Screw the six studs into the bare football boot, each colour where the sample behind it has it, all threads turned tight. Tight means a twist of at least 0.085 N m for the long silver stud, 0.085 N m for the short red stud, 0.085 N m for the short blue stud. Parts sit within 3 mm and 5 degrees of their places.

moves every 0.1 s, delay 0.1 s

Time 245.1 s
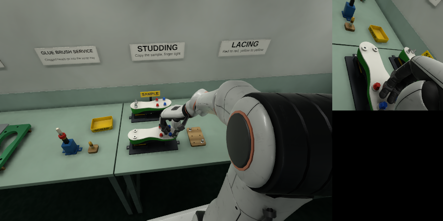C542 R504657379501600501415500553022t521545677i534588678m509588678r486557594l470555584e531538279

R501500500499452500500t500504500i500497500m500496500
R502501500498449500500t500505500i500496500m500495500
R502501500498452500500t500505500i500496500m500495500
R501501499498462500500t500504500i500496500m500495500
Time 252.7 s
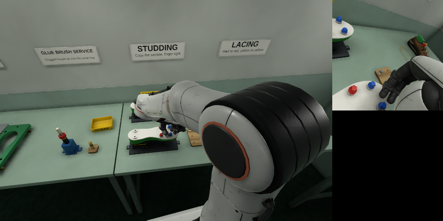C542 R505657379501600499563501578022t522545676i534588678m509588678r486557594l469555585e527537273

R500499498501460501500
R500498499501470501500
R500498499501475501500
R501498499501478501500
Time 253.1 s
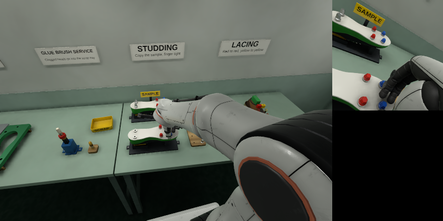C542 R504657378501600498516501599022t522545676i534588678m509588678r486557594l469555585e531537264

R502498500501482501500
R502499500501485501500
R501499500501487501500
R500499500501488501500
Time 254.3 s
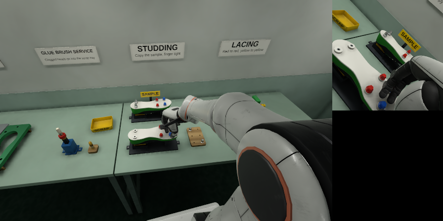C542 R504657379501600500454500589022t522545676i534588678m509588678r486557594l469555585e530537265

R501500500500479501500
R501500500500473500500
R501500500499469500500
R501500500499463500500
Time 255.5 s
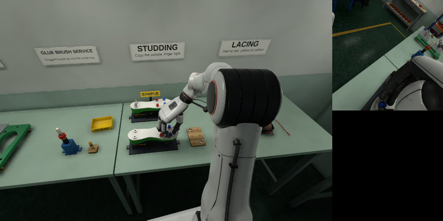C542 R505658379500600501407500463012t522549676i533584678m509582678r486557594l469555585e531545304

R501500498499500500500t500503500m500495500
Rt500504500i500496500m500494500
Rt500499500i500496500m500494499
Ri500496500m500499499
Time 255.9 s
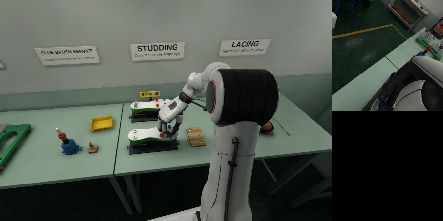C542 R504658379500600500407500463006t522551677i534579678m509578679r486557594l469555585e531546305

R501500499500504500500t500502499i500501500m500497498
R501500499500514500500t500508498i500500499m499495498r500500499l501500499
R501499499500527499500t501511497i499497498m499493497r500500496l501501496
R501499498501541500500t501512497i499495498m499492497
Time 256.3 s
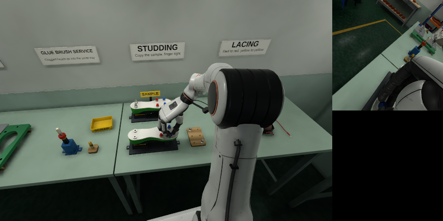C542 R504658379500600499401500483005t521552676i534579677m509577678r486557592l470556583e532544300

R501499498501550500500r500500496l501501496
R500499497501551500500i499495499r500500496l501501496
R500499498502548500500r500500496
R500499498502540500500r500501496l500501497
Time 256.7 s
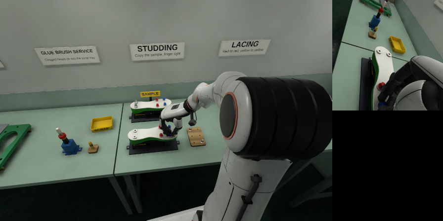C542 R504658379500600499416501554003t521552676i534578678m509576679r486557587l470557578e531538280

R500499498502533500500r500501496l500501497
R500499498501529499500
R500499498501524499500r499501496l500501497
R500499498501521500500
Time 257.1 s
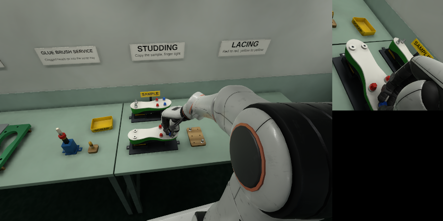C542 R505658379500600499447501585003t521553676i534578678m509577679r486558583l470558575e530537268

R500500498501519500500
R500500499501516499500m500492496r500502498l500501498
R500499499500513499500
R500499499500512500500
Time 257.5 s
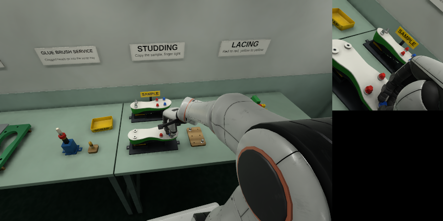C542 R505658379500600499469501595003t521553676i534578678m509577679r486560580l469560572e531537264

R500500499500512500500
R500499499500511500500
R499499499500511500500
R499500499500512500500
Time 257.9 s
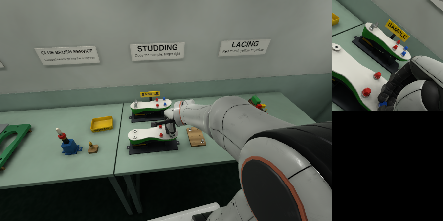C542 R505658379500600499486501599003t522553676i534578678m509577679r486560580l469560572e531537263

R499500499500513500500
R500499499500514500500
R500500499500515500500
R499500499500518500500
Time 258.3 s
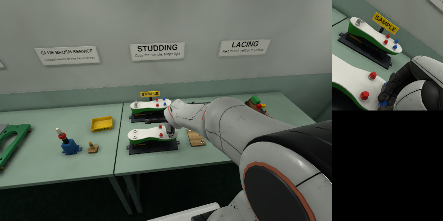C542 R505658379500600500507500600003t522553676i534578678m509577679r486560580l469560572e531537263

R499500499500523500500
R499500500500526499500
R500500500500531499500
R500499500500540500500
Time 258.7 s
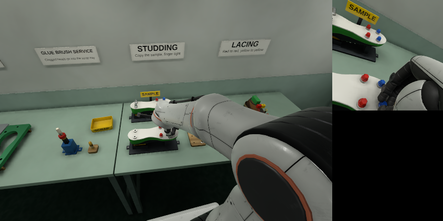C542 R505658379500600500545500589003t522553676i534578678m509577679r486560580l469560572e530537268

R500499500499547500500
R500500501499551500500
R500500501499554499500
R500500500499555499500
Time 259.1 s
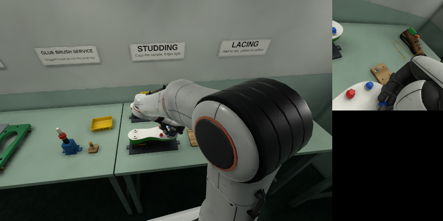C542 R505658379500600501594500535003t522553676i534578678m509576679r486560580l469560572e519540286

R501500500499555500500
R501500500499555500500
R501500500499555500500
R502499500499555501500
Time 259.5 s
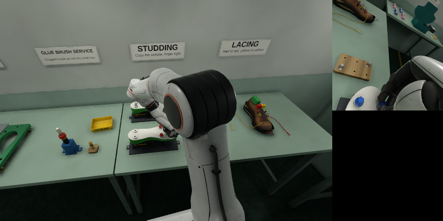C542 R505658379501600501589500455003t522553676i534578678m509576679r486560580l469560572e512548305

R502499500500555501500
R502500499500555501500
R502499499500555501500
R503499499500553501500
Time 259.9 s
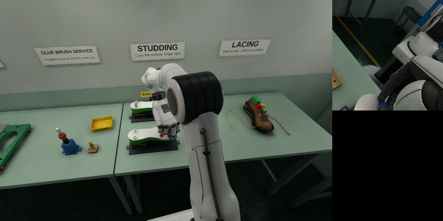C542 R504658379501600500528500404003t522552676i534578678m509576679r486560580l469560572e516555317

R503499499500550502500t500506498i499497499m499495497
R502499499500537502500t500501500i500499500m500499500
R502499499500524501500t500499500i500501500m500501500
R501499499500512501500t501499500i500502500m500502500
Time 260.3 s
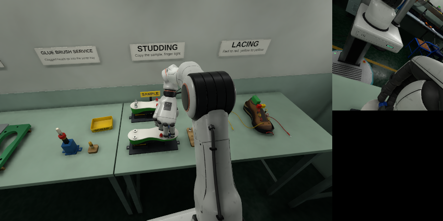C542 R504658379501600499471500404005t521551677i534578678m509577679r486560580l469560572e522554319

Rt501498500i500503500m500502500
Rt501498500i500503500m500503500
Rt501493500i500507500m500510500r500499502l500499502
R501499499t500493500i500507500m500513499r500496505l501496504
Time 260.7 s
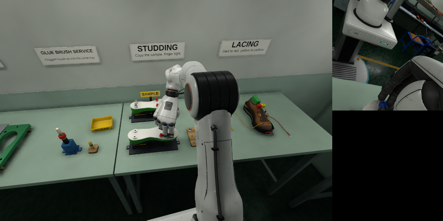C542 R505658379500600499468499405013t522548677i534583678m509582679r486560580l469559572e523554318

Rt500496500m500508499r500498509l500498506
Rt499500500m500502499r500499506l502497506
R500499499501497500500t500502500m500498500r500500504l501499508
R500498499501487500500t500501500r500500503
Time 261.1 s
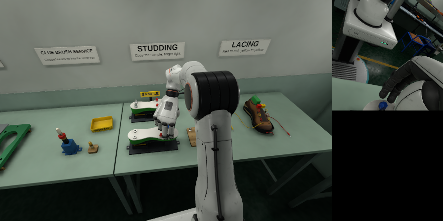C542 R505658379500600500470500405023t521544677i534588678m509589678r486557588l470555580e523554318

R500497499500474500500r500500503
R500497499499460500500r500500503l500500502
R500498499500451499500r500500503
R499498499500446499500
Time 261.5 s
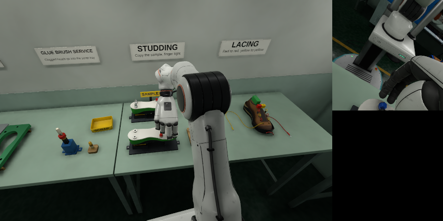C542 R505657379499600500523500403022t521545677i534588678m509588678r486557592l470555585e517554317

R499498499500445499500
R499499499500445498500
R500499499500445498500
R500499499500445499500
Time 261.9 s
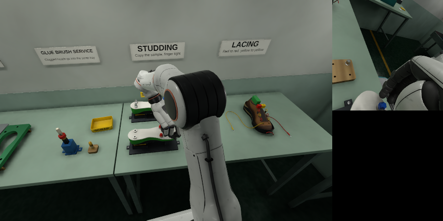C542 R505657379500600500588500452022t521545677i534588678m509588678r486557593l470555585e512548306

R500499499500446500500
R500498498501446500500
R501498498501445499500
R501498498501445500500
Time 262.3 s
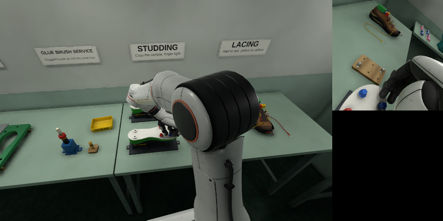C542 R505657379500600499595500532022t521545677i534588678m509588678r486557593l470555585e519540287

R500499498501447500500
R500499498501450500500
R500499498501452501500
R501498498501461501500
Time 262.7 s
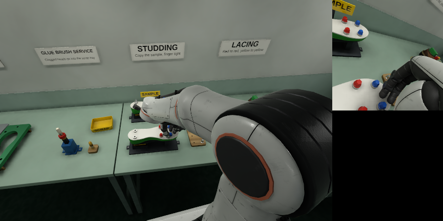C542 R504658379501600498546501589022t521545677i534588678m509588678r486557593l470555585e529537269

R501498498502471501500
R501499499501475501500
R501499500501478501500
R501498501501482501500
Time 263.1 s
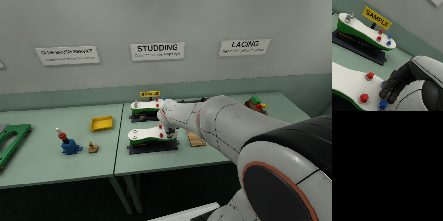C542 R504657379501600499507501600022t521545677i534588678m509588678r486557593l470555585e531537263

R501499500501486501500
R502499500501487501500
R502499500500488501500
R501499500500489500500
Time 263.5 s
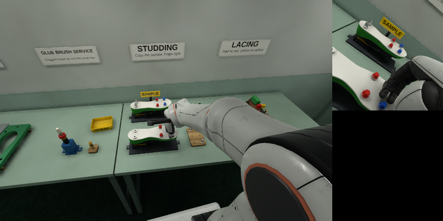C542 R505657379500600500486500599022t521545677i534588678m509588678r486557593l470555585e531537262

R500499500500489500500
R500499499500488500500
R501499500500488501500
R501500500500487501500
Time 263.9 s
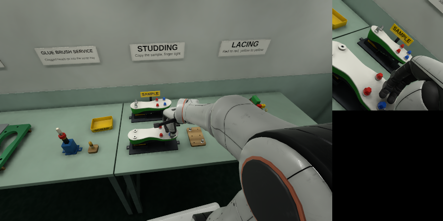C542 R505657379500600500469500595022t521545677i534588678m509588678r486557593l470555585e531537263

R501500500500485500500
R500500499500483500500
R500499500500482501500
R501499500500478501500
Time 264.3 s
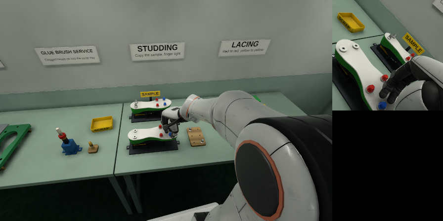C542 R504657379500600500447500585022t521545677i534588678m509588678r486557593l470555585e530537267

R501500500500473500500
R501500500499470500500
R501500500499464500500
R501500500499457500500
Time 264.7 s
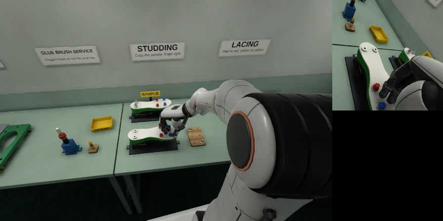C542 R504657379501600501415500552022t521545677i534588678m509588678r486557593l470555585e531538278

R501501500499451500500
R502503500498449500500
R502504499498453500500t500504500i500496500m500495500
R501503499498465500500t500505500i500495500
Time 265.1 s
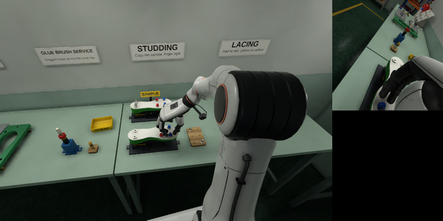C542 R504657379500600502402500482020t521546677i534587678m509587678r486557593l470555585e532543299

R501502499498478499500t500505500i500495500m500495500
R502501499498489499500t500505500i500495500m500495500
Rt500504500i500495500m500495500
Rt500504500i500495500m500495500
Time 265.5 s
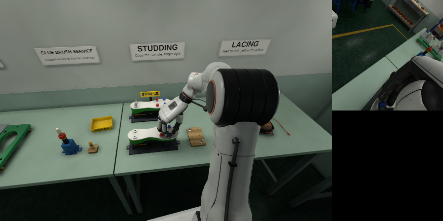C542 R505658379500600500407500462008t521552677i534580678m509580678r486557593l470555585e531546305

Rt500499500i499494500m500499500
R500500499500504500500i499494500
R500500499500513500500t500505498i499498499m500497498
R501500499500525500500t501510497i499499498m500496498r500500497l501501497
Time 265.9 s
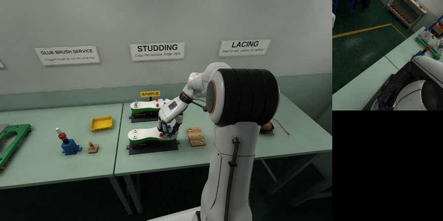C542 R504658379500600500405500470006t521551677i534576679m509579678r486557593l470555585e532545303

R501500498500539500500t501513496i499496497m500494497r500500496l501501496
R501499498501547500500t502513497i499495498r500500496
R500499498502551500500t502511497m499493497r500500496l501501496
R500499498502550500500r500500496
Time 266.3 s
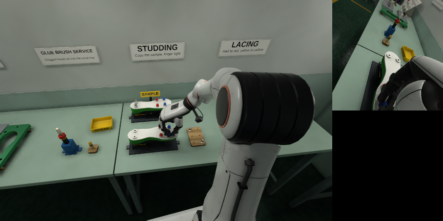C542 R504658379500600499406500535004t521553676i534577678m509579678r486557588l470556580e532539286

R500499498502542500500t502511497r500501496l501501497
R500499498501536499500r499501496l500501497
R500499499501530499500
R500499499502525499500r499501496l500500497
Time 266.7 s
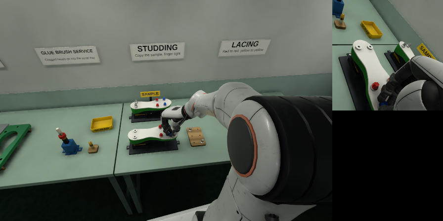C542 R505658379500600498440501580003t521554676i534577678m508579678r486558584l470558576e530537271

R500499499502521499500l500501497
R500499499501518500500
R500499499501515500500r500502498l500501498
R500499500501514499500
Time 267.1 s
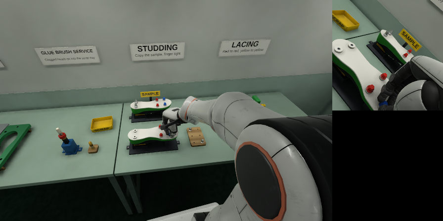C542 R505658378500600500465500594003t521554676i534577678m508579678r486559581l469559573e531537264

R500499500500513499500
R500499500500512500500r499502499
R501499500500511500500
R500499500500511500500
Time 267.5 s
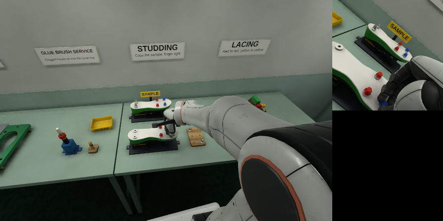C542 R505658379500600500483500598003t521554676i534577678m508579678r485561579l469559572e531537263

R500499500500512500500
R501499499500512500500
R501499499500513500500
R501499500500516500500
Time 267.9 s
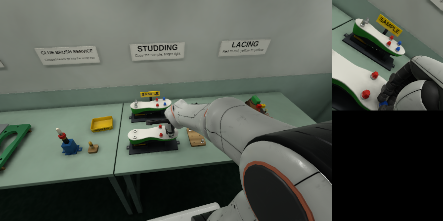C542 R505658378500600499501501600003t521554676i534577678m508579678r485561579l469559572e531537262

R500499500500519500500
R500500500500524499500
R501499501500532499500
R501499501500537499500
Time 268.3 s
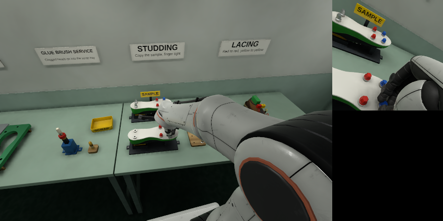C542 R505658379500600500537500593003t521554676i534577678m508579678r485561579l469559572e530537267

R501499501500543500500
R501500500500547500500
R501500500499550499500
R501500500498551499500
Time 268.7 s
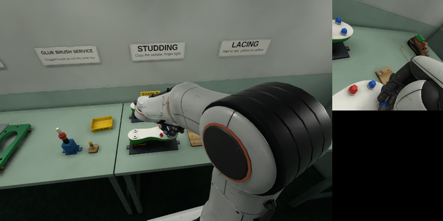C542 R505658379500600501588500548003t521554676i534577678m508578678r485561579l469559572e521539282

R502500500498552500500
R502500499499552500500
R502499499499552500500
R502499499499551501500
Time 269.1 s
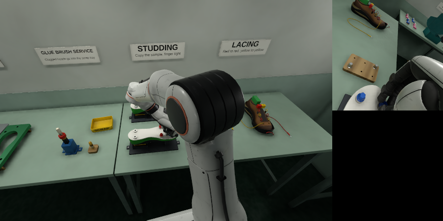C542 R504658379501600501596499472003t521553676i534577678m508578678r485561579l469559572e512546301

R503500499499552501500
R503500499499551502500
R502499499499552502500
R502499499499552502500
